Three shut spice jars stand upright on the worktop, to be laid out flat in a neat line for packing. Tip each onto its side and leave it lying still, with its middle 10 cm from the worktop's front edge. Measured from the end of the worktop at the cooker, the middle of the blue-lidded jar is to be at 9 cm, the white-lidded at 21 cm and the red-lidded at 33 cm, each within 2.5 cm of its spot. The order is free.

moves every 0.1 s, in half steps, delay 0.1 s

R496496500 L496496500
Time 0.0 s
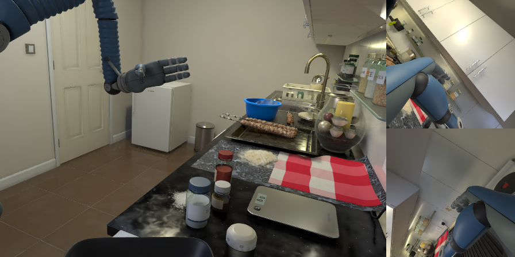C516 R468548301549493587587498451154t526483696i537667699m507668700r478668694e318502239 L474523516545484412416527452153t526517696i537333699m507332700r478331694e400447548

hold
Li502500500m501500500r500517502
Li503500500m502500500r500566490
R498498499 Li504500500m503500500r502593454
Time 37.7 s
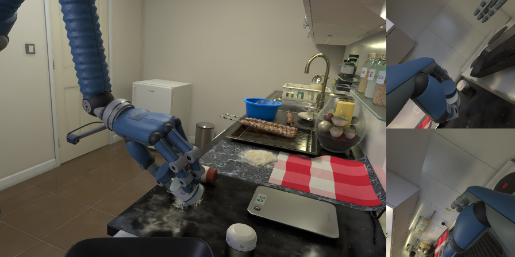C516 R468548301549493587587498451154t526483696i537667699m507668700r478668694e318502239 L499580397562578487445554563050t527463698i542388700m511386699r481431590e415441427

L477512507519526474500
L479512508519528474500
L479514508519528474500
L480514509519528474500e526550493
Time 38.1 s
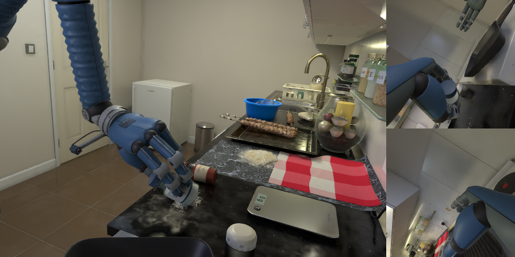C516 R468548301549493587587498451154t526483696i537667699m507668700r478668694e318502239 L495582398572568485466553578050t528463698i542388700m511386699r481431590e417450420

L482516510519526474500e531544510
L485516509519526474500e527544506
L485516509519526474500e520550494
L484516506519528474500e519544496
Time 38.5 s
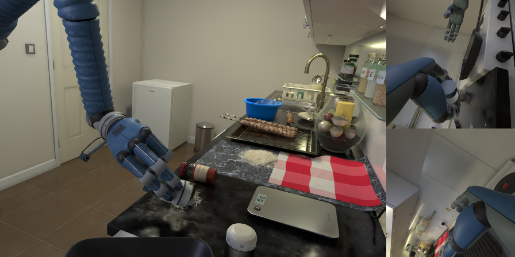C516 R468548301549493587587498451154t526483696i537667699m507668700r478668694e318502239 L492585399579557479490547588050t528463698i542388700m511386699r481431590e421457420

L486516508519526474500e524540511
L489518510519526474500e524542511
L491518511519528474500e523538512
L492518509519528474500e522536514
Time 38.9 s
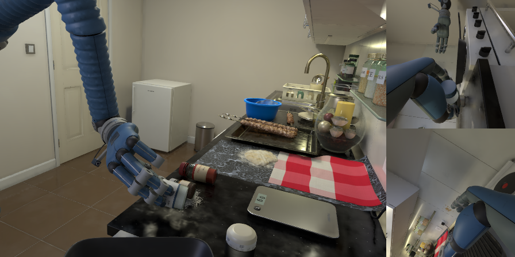C516 R468548301549493587587498451154t526483696i537667699m507668700r478668694e318502239 L490587399583548472510537592050t528463698i542388700m511386699r481431590e425465420

L495518508518526476500e519534512
L496520507517524477500e517530511
L496522507515520481500t500478495e517530513
L497526505511514486500e518528516
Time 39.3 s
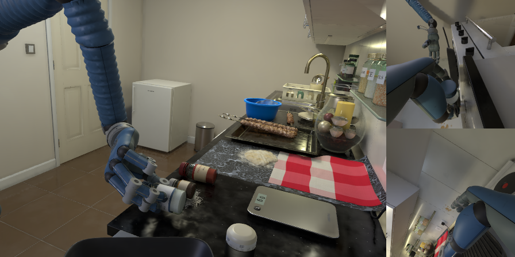C516 R468548301549493587587499451154t526483696i537667699m507668700r478668694e318502239 L489591399584536461534520592050t528463698i542388700m511386699r481431590e428471422

L497526505507508493500e514528511
L500522504e510524506
L498514503e506520502
L499506502500500500500t500484497i499509498m500509498e505512503
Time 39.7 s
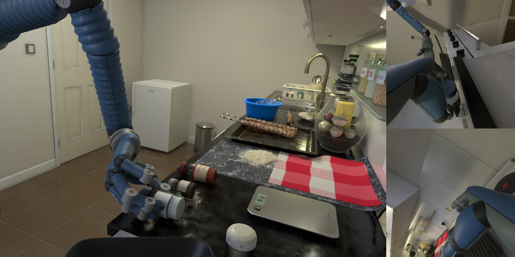C516 R468548301549493587587498451154t526483696i537667699m507668700r478668694e318502239 L489595399584533457542513590050t528463698i542388700m511386699r481431590e431475424

Lt500494499i500503499m500503499e501506498
Lt500501500i500499500m500499500
Lt500502500i500498500m500498500
Lt500503500i500497500m500497500
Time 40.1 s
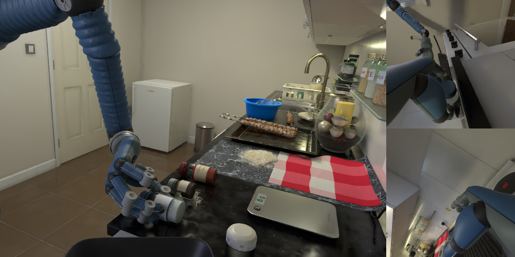C516 R468548301549493587587498451154t526483696i537667699m507668700r478668694e318502239 L489597399584533457542512590052t528464698i542387699m511386699r481431590e431477424

Lt500503500i500496500m500496500
L498498503t499510500i500490500m500491500r500503507
Lt499508500m500493500r500504510
Lr500504511
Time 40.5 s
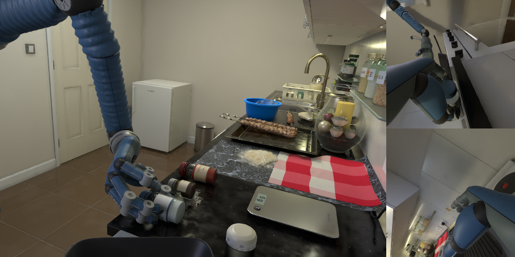C516 R468548301549493587587498451154t526483696i537667699m507668700r478668694e318502239 L489597399584533457542512590063t528469698i542381700m511380699r482432592e431476424

Li499499500r500501508
Lr500500506
hold
hold
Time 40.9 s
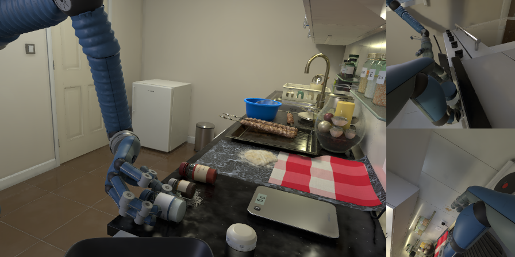C516 R468548301549493587587498451154t526483696i537667699m507668700r478668694e318502239 L489597399584533457542512590073t527475698i542375700m511376699r482435604e431476424

hold
L496488502499498502500
L492476505497496505500t500504500i500496500m500496500
L487452506495492508500t500506500i500494500m500494500
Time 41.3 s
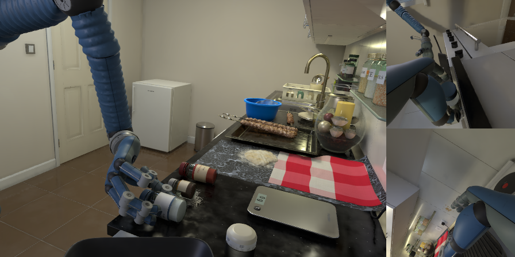C516 R468548301549493587587498451154t526483696i537667699m507668700r478668694e318502239 L488597399584533457541513590073t527475698i541376700m511376699r482435606e431476424

L480432509491486514500
L471410512487480517500m500497500
L459398516483478523500
L448392522481476526500
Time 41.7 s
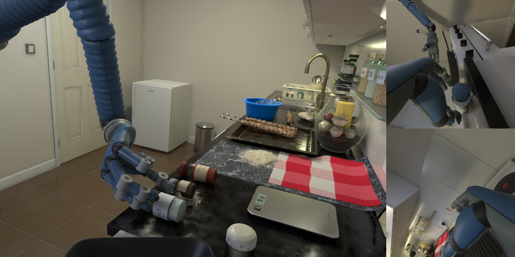C516 R468548301549493587587498451154t526483696i537667699m507668700r478668694e318502239 L485587401585538462532520593084t527480698i541370700m511370699r482435606e427464425

L444394524480474528500
L444402524479476525500
L451414521482480521500
L463436517486486515500
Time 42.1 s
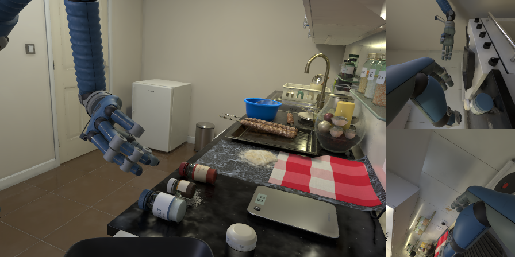C516 R468548301549492587587498451154t526483696i537667699m507668700r478668694e318502239 L475568405583548472512534593085t527481698i541370700m511369699r482435606e418442431

L478458512492492509500
L490480508495496504500
L497490505
hold
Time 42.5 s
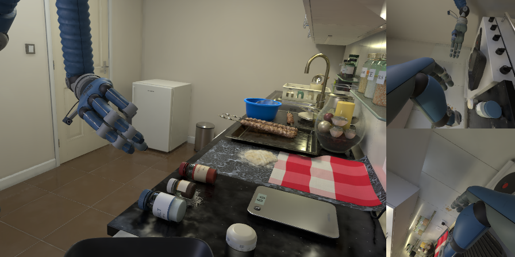C516 R468548301549493587587498451154t526483696i537667699m507668700r478668694e318502239 L470560407581553475502540592085t527481698i541370700m511369699r482435606e412431436

hold
hold
hold
hold
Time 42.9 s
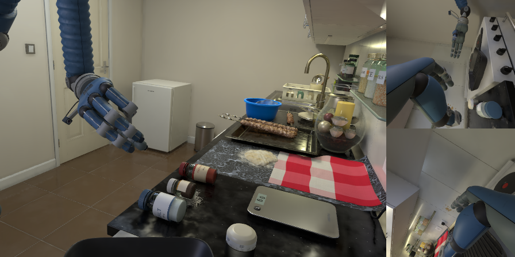C516 R468548301549493587587498451154t526483696i537667699m507668700r478668694e318502239 L470559407581553475502541591085t527481698i541370700m511369699r482435606e412431436

hold
hold
hold
hold
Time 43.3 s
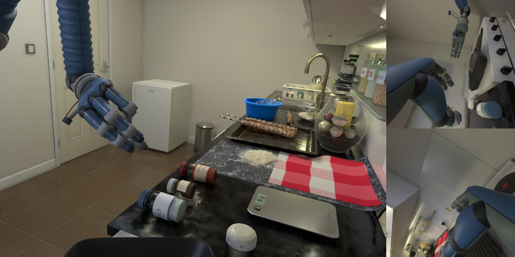C516 R468548301549493587587498451154t526483696i537667699m507668700r478668694e318502239 L470559407581552475502541591085t527481698i541370700m511369699r482435606e412431436

hold
hold
hold
hold
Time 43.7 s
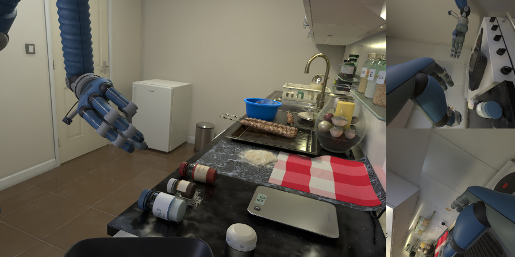C516 R468548301549493587587498451154t526483696i537667699m507668700r478668694e318502239 L470559407581552475502541591085t527481698i541370700m511369699r482435606e412431436

done
